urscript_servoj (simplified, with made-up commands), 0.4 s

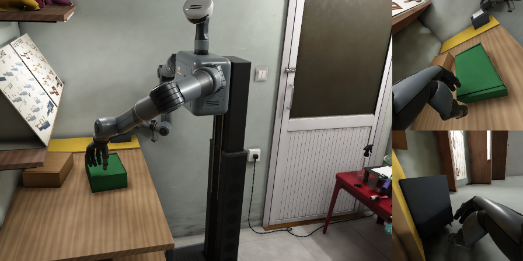R joints -1 76 -93 71 -60 -106 154, 264 -606 91, 65 -70 -29, 56 19 81, 35, tips 17 21 124, 26 72 124, 6 73 125, -13 40 67. L joints 74 58 -100 112 71 -27 9, 504 48 136, -4 6 -100, -37 93 7, 46, tips 17 -15 124, 26 -78 125, 6 -79 124, -15 -78 121. Torso joints 789. Base. Camera 635 1492 807, -34 -88 -34, -94 35 4
right: servoj([-0.0166, 1.3304, -1.6275, 1.2457, -1.0514, -1.8529, 2.6877])
right: rq_move(161)
right: set_thumb([0.017, 0.021, 0.124])
right: set_index([0.026, 0.072, 0.124])
right: set_middle([0.006, 0.073, 0.125])
right: set_ring([-0.013, 0.040, 0.067])
left: servoj([1.2969, 1.0045, -1.7395, 1.9613, 1.2458, -0.4719, 0.1561])
left: rq_move(132)
left: set_thumb([0.017, -0.015, 0.124])
left: set_index([0.026, -0.078, 0.125])
left: set_middle([0.006, -0.079, 0.124])
left: set_ring([-0.015, -0.078, 0.121])
set_torso([0.789])
set_base([0.000, 0.000, 0.0000])

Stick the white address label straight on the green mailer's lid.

right: servoj([-0.0364, 1.3095, -1.5850, 1.2156, -1.0550, -1.8503, 2.6867])
right: set_thumb([0.017, 0.020, 0.123])
right: set_ring([-0.013, 0.040, 0.066])
left: servoj([1.2945, 1.0026, -1.7401, 1.9594, 1.2415, -0.4706, 0.1581])
left: rq_move(131)
set_torso([0.790])
set_base([0.000, 0.000, -0.0002])
